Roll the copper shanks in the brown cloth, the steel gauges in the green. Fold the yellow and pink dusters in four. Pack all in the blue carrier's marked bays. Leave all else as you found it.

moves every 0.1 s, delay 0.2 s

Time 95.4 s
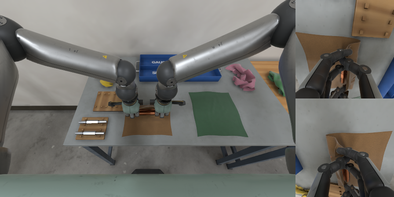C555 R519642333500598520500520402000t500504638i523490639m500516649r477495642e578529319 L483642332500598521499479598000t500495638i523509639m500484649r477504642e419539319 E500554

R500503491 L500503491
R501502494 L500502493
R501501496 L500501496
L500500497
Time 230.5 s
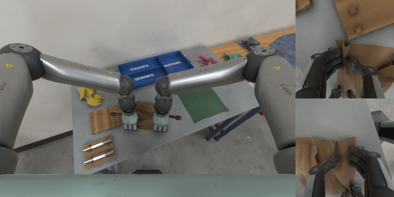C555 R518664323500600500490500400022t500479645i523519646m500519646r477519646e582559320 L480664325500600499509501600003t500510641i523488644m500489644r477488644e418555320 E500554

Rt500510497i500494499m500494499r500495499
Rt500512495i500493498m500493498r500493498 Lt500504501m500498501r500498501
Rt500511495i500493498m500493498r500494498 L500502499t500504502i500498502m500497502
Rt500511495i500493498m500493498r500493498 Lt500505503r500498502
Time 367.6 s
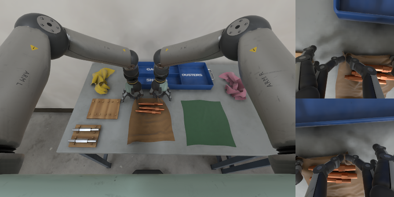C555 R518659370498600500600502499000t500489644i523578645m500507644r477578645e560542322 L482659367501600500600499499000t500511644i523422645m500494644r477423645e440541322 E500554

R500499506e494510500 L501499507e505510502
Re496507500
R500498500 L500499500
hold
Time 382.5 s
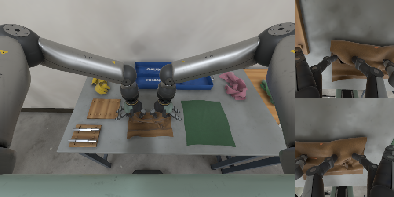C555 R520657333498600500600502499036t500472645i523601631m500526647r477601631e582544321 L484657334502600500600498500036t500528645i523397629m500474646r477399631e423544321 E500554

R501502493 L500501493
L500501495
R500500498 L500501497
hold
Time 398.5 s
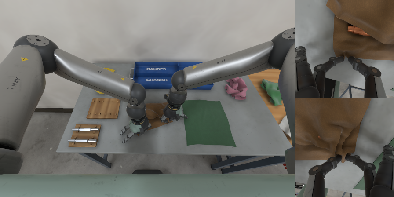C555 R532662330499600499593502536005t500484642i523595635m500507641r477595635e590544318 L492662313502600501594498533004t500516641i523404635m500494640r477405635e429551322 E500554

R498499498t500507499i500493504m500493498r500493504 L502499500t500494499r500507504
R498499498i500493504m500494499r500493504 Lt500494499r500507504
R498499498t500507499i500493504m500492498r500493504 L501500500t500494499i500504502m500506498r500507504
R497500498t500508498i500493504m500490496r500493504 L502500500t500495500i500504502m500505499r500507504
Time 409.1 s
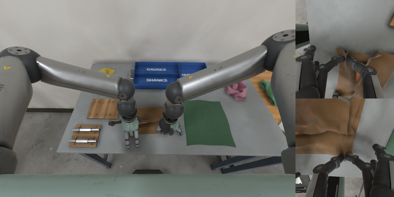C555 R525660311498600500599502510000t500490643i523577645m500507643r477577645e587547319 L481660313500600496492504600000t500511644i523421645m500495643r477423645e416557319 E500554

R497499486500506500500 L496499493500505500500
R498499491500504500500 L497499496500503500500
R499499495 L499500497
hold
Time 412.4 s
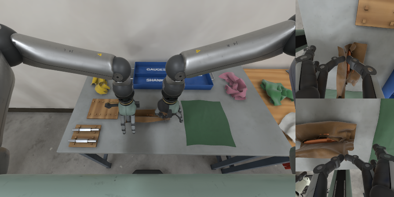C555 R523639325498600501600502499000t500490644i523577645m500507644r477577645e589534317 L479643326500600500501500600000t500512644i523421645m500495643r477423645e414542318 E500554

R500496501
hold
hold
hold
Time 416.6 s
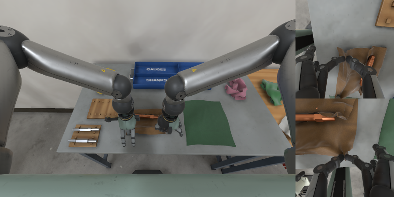C555 R523651310498600500600502499000t500490644i523577645m500507645r477577645e586541319 L479653313500600500501500600000t500512644i523421645m500495643r477423645e416545319 E500554

R500516489 L500510492
R500515489 L500506493
R500509493 L500503495
hold
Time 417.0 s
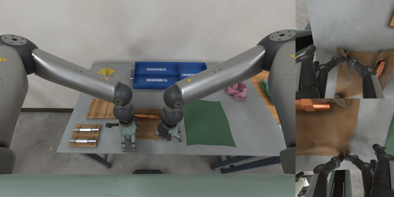C555 R523658305499600500600501499000t500490644i523577645m500507645r477577645e585548320 L479659309500600500501500600000t500512644i523421645m500495643r477423645e418550320 E500554

hold
hold
L500499498
Rt500511495m500485493 Lm500513494
R501499498t500508497i500507497m500490496r500507497 L500500497t500491496i500494497m500509496r500493497
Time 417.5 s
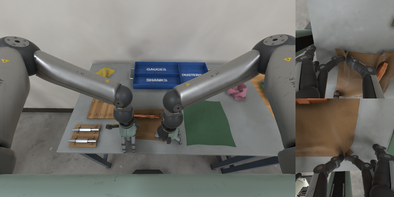C555 R523661304498600500600502499000t500490644i523577645m500507645r477577645e584550320 L479660308500600500501500600000t500512644i523421645m500495643r477423645e418551320 E500554

R502499498t500501499i500517491m500499499r500514493 L499500496t500498499i500484490m500499501r500486492
R503499499t500495501i500519489m500507502r500518489 Lt500504501i500483489m500491503r500482489
R502499499499500500500t500496501i500516489m500506502 L500499497i500487491r500484489
R502496499t500492501i500511491m500509502r500512491 L500496498t500507501i500489491m500490502r500487490
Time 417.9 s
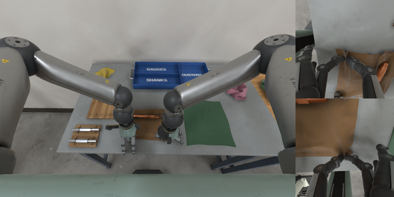C555 R524661303498600500600502499000t500489644i523588640m500507645r477587641e584550320 L479660307500600500501500600000t500512644i523411640m500494644r477414641e418551320 E500554

R501491499t500497501m500503501 L500492499t500503500i500493494m500496501r500493495
R501487499t500495500m500505500 L500488499t500504500m500496501r500496497
R501485499t500499500m500501500r500503498 L500486499t500502500m500499500r500498499
R501487500500501500500t500497500m500503500 L500487500t500503500m500498500
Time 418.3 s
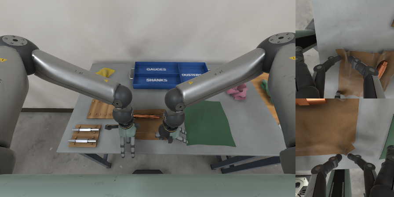C555 R525658303498600499600502499013t500484645i523602630m500515647r477601631e586549319 L479658307500600500501500600015t500517645i523399630m500485647r477398630e418550320 E500554

R501490500500502500500 L500490501
R502493502500505500500 L500493503
R502494504500507500500 L500494504m500499500
R502494506500510500500t500499500m500501500e504495498 L499494506
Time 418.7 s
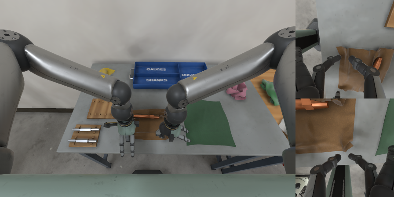C555 R525653304498600499600502497018t500481645i523602629m500517647r477603629e587545319 L479653308500600500501500600019t500519645i523398629m500483647r477397629e417547319 E500554

R502494507500513500500t500499500e503494499 L499494508e499493498
R502495508500515499500 L499495509e497494499
R502495509500516499500t500499500m500501500 L498495510e499494499
R503496509500517499500 L498496511e497495499
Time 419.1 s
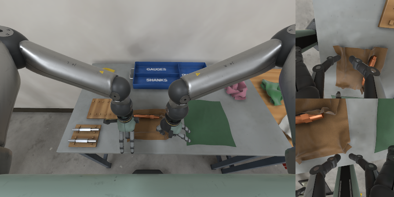C555 R526651307498600500598502480020t500480645i523602629m500518647r477603629e589543318 L479651311500600500501500600020t500520645i523398629m500482647r477397629e416544319 E500554

R503496510500518500500 L499496511
R502497510500518500500 L499497510
R502496510501518499500t500499500m500501500 L499496511500500500500
R502497510500518499500 L498497510
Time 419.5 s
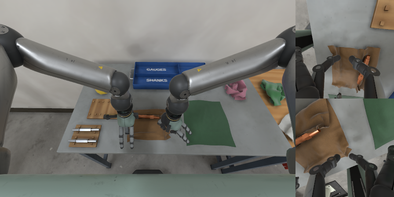C555 R527650312499600499589501454022t500480645i523602629m500519647r477603629e591542317 L478650316500600500501500600020t500520645i523398629m500482647r477397629e415543318 E500554

R502497510500518500500 L498497509
R502498509500516500500 L498498509
R502498509500515499500 L499498508
R502498509500516499500 L499498508
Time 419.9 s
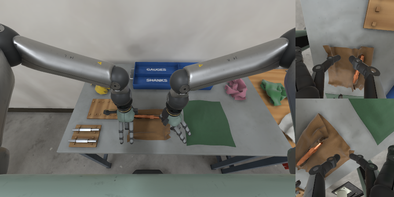C555 R528649316499600500574500432023t500479645i523602629m500520647r477603629e593542317 L477649321500600500501500600020t500520645i523398629m500482647r477397629e414542318 E500554

R501498509500516500500 L498498508
R502499510501517500500 L498498508
R502499511501517500500 L499498508
R502498511500518500500 L499498508
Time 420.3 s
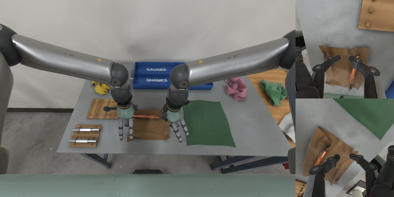C555 R529648321500600499555500416023t500479645i523602629m500520647r477603629e594543316 L477648325500600500501500600020t500520645i523398629m500482647r477397629e413541318 E500554

R502498511500518500500 L498499507
R502498511500517500500e498499500 L498499507
R502498510500516500500 L498499507
R501498509501515500500 L498498507
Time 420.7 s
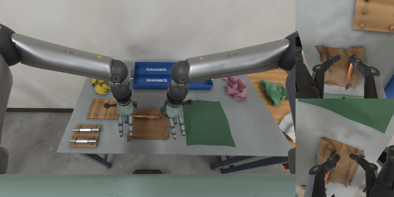C555 R530648326500600499531500405023t500479645i523602629m500520647r477603629e595544316 L476648328500600500501500600020t500520645i523398629m500482647r477397629e413541318 E500554

R501499508501514500500 L499498505
R501499507500512500500 L499499504
R501499505500509500500 L499499503
R501499503500507500500 L499499502
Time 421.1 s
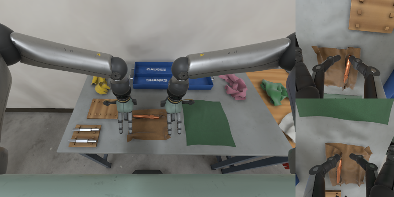C555 R531647331499600500508500400023t500479645i523602629m500520647r477603629e595544316 L476647331500600500501500600020t500520645i523398629m500482647r477397629e413541318 E500554

R501499502500504500500 L500499501
R500499500500502500500
hold
hold
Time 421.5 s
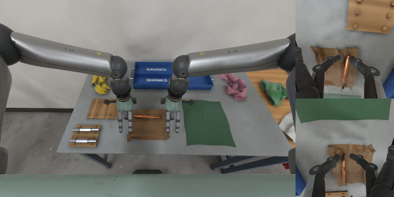C555 R531647332499600500499500400023t500479645i523602629m500520647r477603629e595544316 L475647333500600500501500600020t500520645i523398629m500482647r477397629e413540317 E500554

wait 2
L503501501502500500500
L508503503505500500500
L514506505508500500500
L518508507510500500500
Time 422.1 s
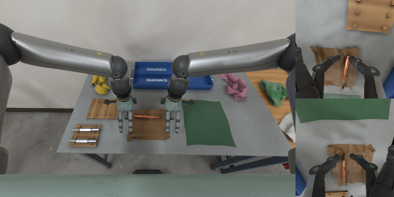C555 R531647332499600500499500400023t500479645i523602629m500520647r477603629e595545316 L476648333500600501501499600020t500520645i523398629m500482647r477397629e414541318 E500554

L520509509511500500500
L519508508511500500500e521505506
L515506506509500500500e519504505
L510503504506500500500e513503503
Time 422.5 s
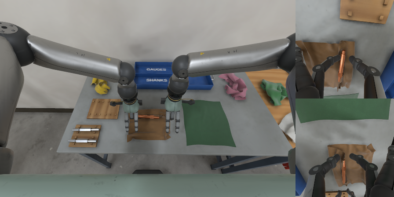C555 R531647332499600500499500400023t500479645i523602629m500520647r477603629e595545316 L483651337500599514501486599020t500520645i523398629m500482647r477397629e420543320 E500554

L505502501
L501500499501500499500
L499499499501500499500
L499499499
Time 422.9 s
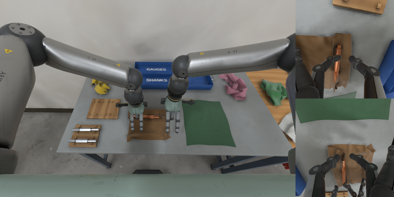C555 R531647332499600499499499400023t500479645i523602629m500520647r477603629e595544316 L488653339500597523501477597020t500520645i523398629m500482647r477397629e426544322 E500554

hold
L500500499
hold
L499502499
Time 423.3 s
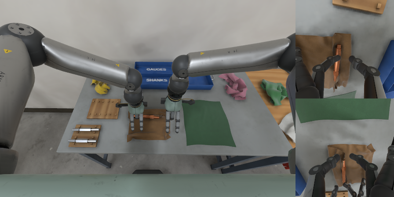C555 R531647332499600500499500400023t500479645i523602629m500520647r477603629e595544316 L488653339500597524501476597020t500520645i523398629m500482647r477397629e426544321 E500554

L499503499
L499503499
L500503499
L500504499
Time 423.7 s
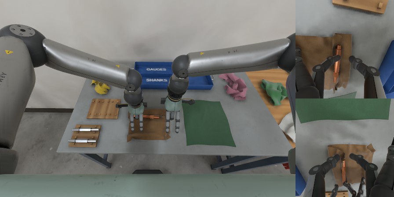C555 R531647332499600500499500400023t500479645i523602629m500520647r477603629e595544316 L488654339500597524501476597020t500520645i523398629m500482647r477397629e426545321 E500554

L500504499
L500503499
L500499499
Lm500497501
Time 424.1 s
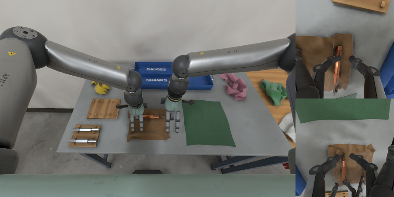C555 R531647332499600500499500400023t500479645i523602629m500520647r477603629e595544316 L488656340500597524501476597018t500520645i523398629m500484646r477397629e426546322 E500554

Lm500497501
Lm500497501
hold
hold
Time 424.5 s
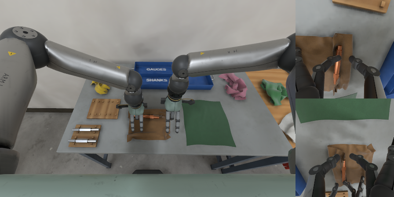C555 R531647332499600499499499400023t500479645i523602629m500520647r477603629e595544316 L488656340500597524501476597019t500520645i523398629m500483646r477397629e426546322 E500554

Lm500497501
hold
hold
L499501499m500497502
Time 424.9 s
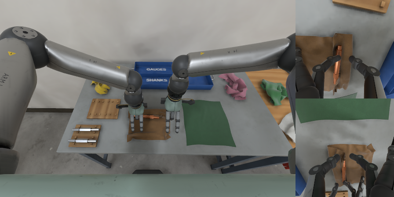C555 R531647332499600500499500400023t500479645i523602629m500520647r477603629e595544316 L488656340500597524501476597020t500520645i523398629m500483646r477397629e426546322 E500554

L499502499500500501500
L501501499m500496502
L503501498
L506501498
L508502498
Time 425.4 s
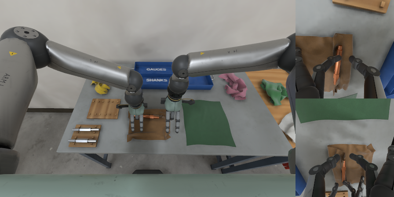C555 R531647332499600500499500400023t500479645i523602629m500520647r477603629e595544316 L488656340500597524501476597019t500520645i523398629m500484646r477397629e427546322 E500554

L510502498m500494502
L510501498m500493502
L507502498
L505502498m500492502
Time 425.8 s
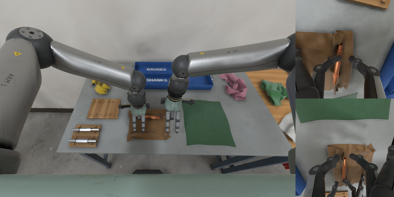C555 R531647332499600500499500400023t500479645i523602629m500520647r477603629e595544316 L491656339500597524501476597018t500520645i523398629m500484646r477397629e430547322 E500554

hold
hold
Lm500492503
hold
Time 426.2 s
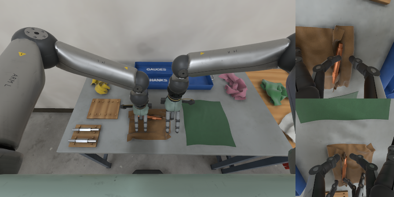C555 R531647332499600500499500400023t500479645i523602629m500520647r477603629e595544316 L493656339499597524501476597019t500520645i523398629m500483646r477397629e432547323 E500554

Lm500492503
L500500499
L500494498
L500487498501500499500m500492502
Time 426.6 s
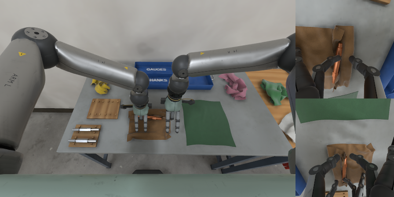C555 R531647332499600500499500400023t500479645i523602629m500520647r477603629e595544316 L493656339499597524501476597019t500520645i523398629m500483646r477397629e432547323 E500554

L498487498500500499500m500497500
L496490498t500501500m500503499
L490496496496500500500m500505498
L484499495493500500500t500502500m500503499
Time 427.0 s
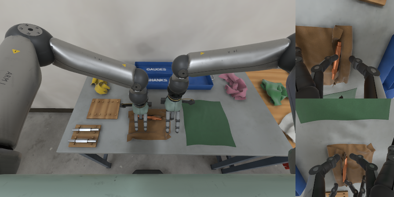C555 R531647332499600499499499400023t500479645i523602629m500520647r477603629e595544316 L493652339500597524501476597027t500520645i523398629m500475649r477397629e430545322 E500554

L480501495491500500500t500502500m500501499
L477502495490500500500
L476502494491500500500t500502500m500499500
L478501494491500500500m500499500
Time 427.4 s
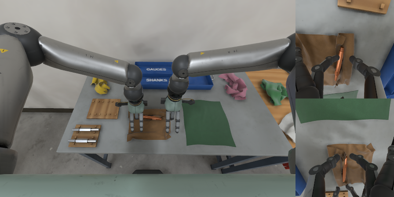C555 R531647332499600500499500400023t500479645i523602629m500520647r477603629e595544316 L487651337500599515501485599025t500521645i523398629m500479647r477397629e423544321 E500554

L484501495493500500500t500502500m500498500e490497497
L489501496495500500500t500502500e494498498
L495500498
L498499499
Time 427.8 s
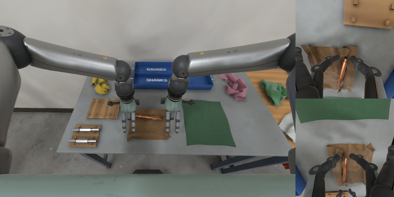C555 R531647332499600500499500400023t500479645i523602629m500520647r477603629e595545316 L478653335501600502501498600027t500523645i523398629m500478647r477397629e416544319 E500554

hold
hold
R495504499t500499500m500501500 L501504499t500501500m500499500
R489509499 L501509500
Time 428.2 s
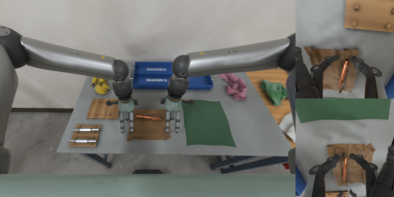C555 R531647332499600500499500400023t500479645i523602629m500520647r477603629e595544316 L476652334500600500501500600030t500525645i523398629m500477647r477397629e415544318 E500554

R488514500t500497500m500503500 L500513500
R490516501501500499500 L500514500500500501500
R493517500 L500513499
R496515499 L501510499
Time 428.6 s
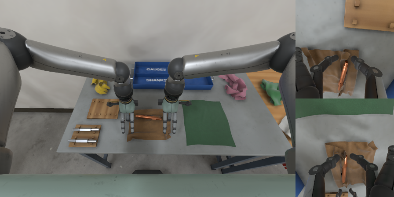C555 R528651332499600499499499400026t500478645i523602629m500521647r477603629e592547317 L477656335500600500501500600031t500525645i523398629m500476647r477397629e416546319 E500554

R499509499 L501505498
hold
hold
Rt500499500
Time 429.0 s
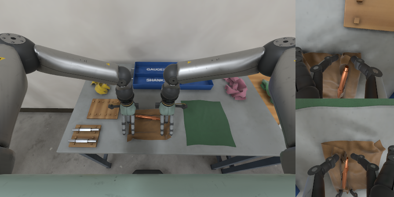C555 R526657333500600500499500400029t500476645i523602629m500523647r477603629e588551318 L477661335499600500501500600031t500525645i523398629m500476647r477397629e418549319 E500554

hold
Rt500501499m500498499 Lt500499500m500501500
Rt500502500 Lt500496499i500501501m500506498r500501501
Rm500499500 Lt500492498i500504504m500511497r500504504
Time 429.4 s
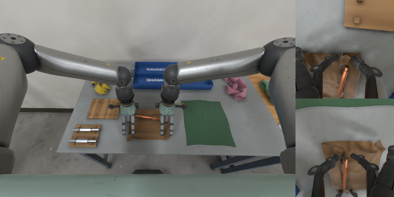C555 R526657333500600500499500400029t500476645i523602629m500523647r477603629e588551319 L477661335499600500501500600031t500525645i523398629m500476647r477397629e418549320 E500554

Lt500499500i500499500m500501500r500500499
Rt500501500m500499500 Lt500499500m500498501r500499499
Rt500502500m500497499 Lt500498500i500499499m500501500r500498498
Rt500506498i500497503m500491497r500498502 L500500498t500493498i500502501m500510497r500503503
